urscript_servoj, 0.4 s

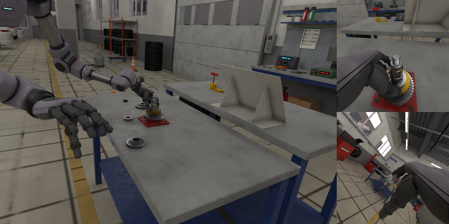R joints -8 2 120 145 36 -149, 536 -239 259, 66 -27 -70, 68 -19 71, 96, tips 15 -12 123, 26 105 124, 5 106 125, -16 106 122, -40 102 103. L joints -7 29 84 0 -42 93, 472 520 86, 45 -25 -86, -36 -93 7, 34, tips 14 -11 124, 23 -77 126, 5 -45 63, -12 -43 56, -28 -40 51. Torso joints 593. Base. Camera 767 -606 484, -17 92 -34, 98 20 7
servoj([-0.1397, 0.0312, 2.0916, 2.5339, 0.6276, -2.6060]) # right
rq_move(0) # right
set_thumb([0.015, -0.012, 0.123]) # right
set_index([0.026, 0.105, 0.124]) # right
set_middle([0.005, 0.106, 0.125]) # right
set_ring([-0.016, 0.106, 0.122]) # right
set_little([-0.040, 0.102, 0.103]) # right
servoj([-0.1179, 0.5077, 1.4660, 0.0016, -0.7417, 1.6180]) # left
rq_move(163) # left
set_thumb([0.014, -0.011, 0.124]) # left
set_index([0.023, -0.077, 0.126]) # left
set_middle([0.005, -0.045, 0.063]) # left
set_ring([-0.012, -0.043, 0.056]) # left
set_little([-0.028, -0.040, 0.051]) # left
set_torso([0.593])
set_base([0.000, 0.000, 0.0000])

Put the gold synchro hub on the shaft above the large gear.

servoj([-0.1400, 0.0300, 2.0920, 2.5337, 0.6275, -2.6069]) # right
servoj([-0.1338, 0.5325, 1.4979, 0.0164, -0.7749, 1.6425]) # left
rq_move(151) # left
set_thumb([0.015, -0.007, 0.124]) # left
set_index([0.024, -0.082, 0.126]) # left
set_middle([0.005, -0.044, 0.064]) # left
set_ring([-0.012, -0.042, 0.057]) # left
set_little([-0.027, -0.039, 0.051]) # left
set_base([0.000, 0.000, 0.0001])
